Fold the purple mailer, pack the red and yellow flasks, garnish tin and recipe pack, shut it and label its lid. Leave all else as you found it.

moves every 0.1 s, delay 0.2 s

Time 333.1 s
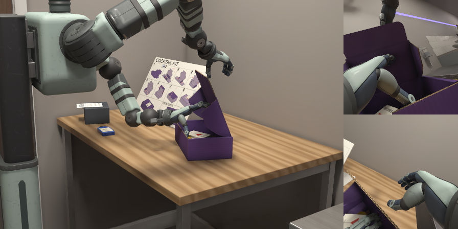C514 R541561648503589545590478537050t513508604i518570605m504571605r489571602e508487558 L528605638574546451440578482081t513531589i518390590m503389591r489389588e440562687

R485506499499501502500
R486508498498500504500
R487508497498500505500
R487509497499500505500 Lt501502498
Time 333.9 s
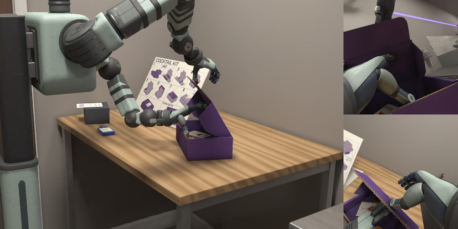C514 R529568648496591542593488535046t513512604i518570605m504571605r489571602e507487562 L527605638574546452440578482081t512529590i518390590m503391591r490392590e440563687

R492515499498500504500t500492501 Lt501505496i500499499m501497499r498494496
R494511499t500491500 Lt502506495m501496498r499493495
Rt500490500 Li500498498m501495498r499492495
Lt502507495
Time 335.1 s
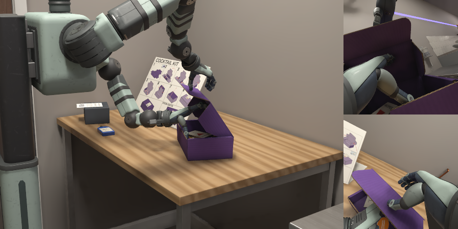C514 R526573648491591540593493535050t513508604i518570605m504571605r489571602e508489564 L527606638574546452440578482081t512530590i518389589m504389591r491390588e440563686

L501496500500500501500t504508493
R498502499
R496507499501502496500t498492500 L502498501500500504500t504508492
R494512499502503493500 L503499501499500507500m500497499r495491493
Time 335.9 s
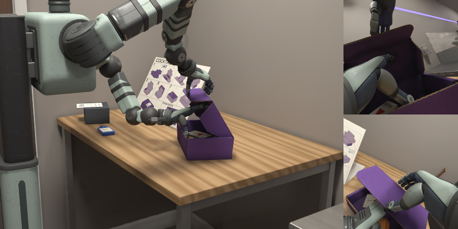C514 R525577648497591542594488532056t512502604i518570605m504572605r489571602e508492568 L528606638570552451434572481081t511531589i518390590m504386589r490386585e440560688

R506511499501500497500t501508501i500495500 L503503500499500509500m500503501r494496497
R509509500500500496500m499498501 L504504500498501509500t506510491m500503501r494496497
R507507500500500498500t500510501i500497500m499497501r500499500 Lt507510491r495497498
R504506499t499509500i499502501r500499500 Lr496497498
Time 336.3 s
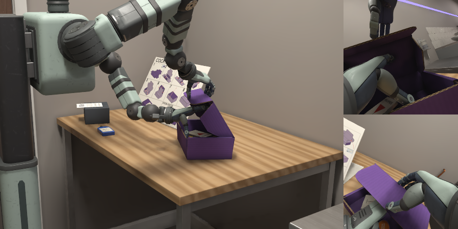C514 R527579648502590544593483532051t514504605i518565605m504571605r489571602e509494569 L529607638565557451427566480081t512530590i518390590m504389590r488386586e441557690

Rt499509500i499502501 Lt506510490r497498498
Rt499510499i499498500m500496499r500498500
R502506499499500500500t499509499i499497500r500499500 Lr498498498
R503504499500500496500t499503500i499502501m500499500r500501500 L498500498t505510489r498498499
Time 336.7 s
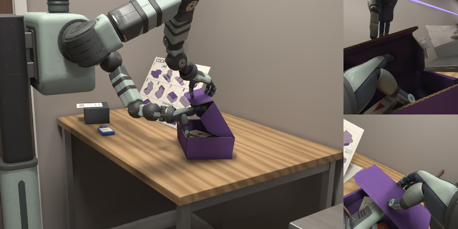C514 R528579648502590544593482532043t514510605i518562605m503568605r489570602e509494569 L529608638564558450426565480081t513530590i518390590m504389591r488387586e441556690

R503503498501500494500t498494500i500511501m500507500r500505500 L497500497r499497499
R505503499500500498500t498490500i500516501m500510501r500507500 L497501498500501503500t505511489r499498499
R508504500498501503500t498489500i500518500r500506500 L498501498499501505500r500499499
R511508500496501509500t497489500i500521500m500504500 L498502498499500506500t505511489e498496504
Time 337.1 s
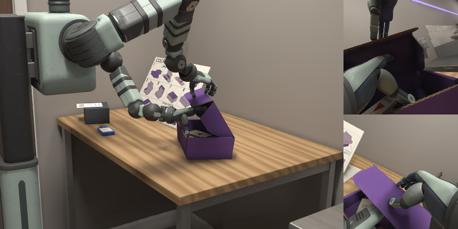C514 R528579649505589546592478532044t515510605i518560605m503572605r489574602e509494569 L529608638564559450426564480081t513530590i518390590m504389591r487387586e441556690

R514513501494501515500t497492499i500524499 L498503498499500506500r502501501
R517517501492501518500i500529499 L498505498499501507500t506511488r502502502
R520521500492500518500i499533499 L498507498498501507500t507512487r502502502
R522523499491500518500i499539499 L499508499498500507500
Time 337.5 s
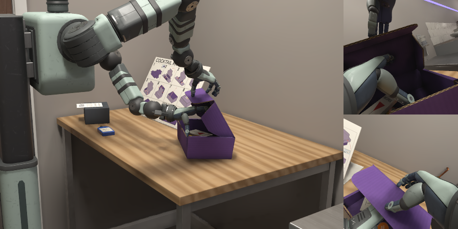C514 R531579650489591541595497532055t513498604i518554602m503576605r489577602e510495567 L529607638561562450422560480081t511528591i518390590m504389591r488388587e441554691

R522525498491501517500t498503500i499548499 L499508498499500507500t507515485
R518524496493502510500i499554498 Lt507516483
R510517497497501504500t497505501i499536496 Lt507516483i500499499
Rt496507501i501492502 L498499499m499498500
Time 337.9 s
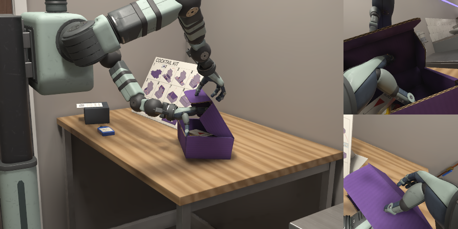C514 R536585650468589532592521532076t515495604i517591602m503576605r489577602e511500569 L529610638556565449419554479081t514532588i518391591m504391591r489389588e441553692

Rt496509501i501481506
Rt496510501i501483504 Lt503512487m499498499
Rt496511500 Li500498499
R502502498t496511500 Lt502512487
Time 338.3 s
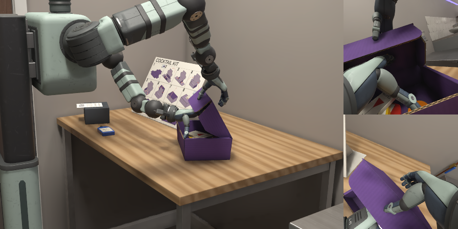C514 R537585650468589532592522532069t513497604i518580605m503576605r489577602e512500568 L529610638556565449419554479081t516532588i518391590m503390592r489389588e441553692

Rt496511500 Lt501512487m500498499
Rt496510500
Lm501500500
Lt500512488i500499499
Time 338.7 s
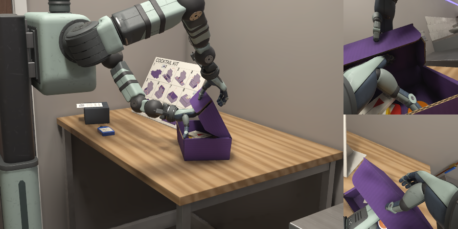C514 R537585650468589532592522532063t513501604i518577605m503576605r489577602e512500568 L529610638556565449418554479081t516532588i518390590m503389591r489389588e441552692

Rt497509501
Rt498507501i500497500m500499500r500498500 Lt499511488
R499502497501501497500t499504500i500494500m500495500r500495500 Li500499499
R496503496502502494500t500501500r500495500
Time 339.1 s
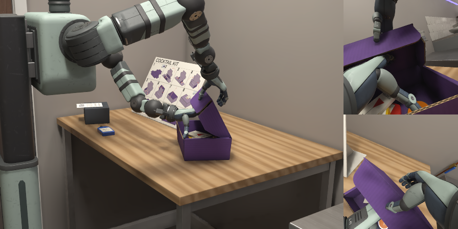C514 R537585650468589532592522532062t513501604i518576605m503576605r489577602e512500568 L529610638556565449418554479081t516532588i517390590m504389591r489389588e441552692

R494503496502503492500t500505500i500498500m500499500r500494500
R494502496502503492500t500519500i500492500m500498500e500501500 Li501498498m499500500
R493502497502503493500t499517500i500494500m500499500e500502501
R494502497502503493500t498507500i500499500m500501500e500502503 Lt501511488
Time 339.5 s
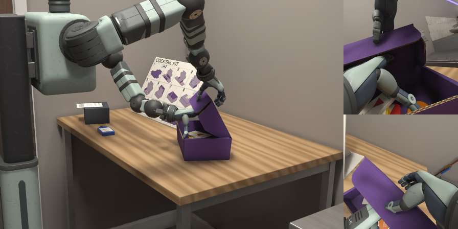C514 R534586649477591536595513529054t515504604i518570605m503572605r489570602e511499568 L529610638556565449418554479081t515532588i517391590m504390591r489389588e441553692

R497502498501502495500t498499500i500504500m500499500r500502500
hold
R500502499t497498500 Li501497499
Rt497499500 Lt499511489
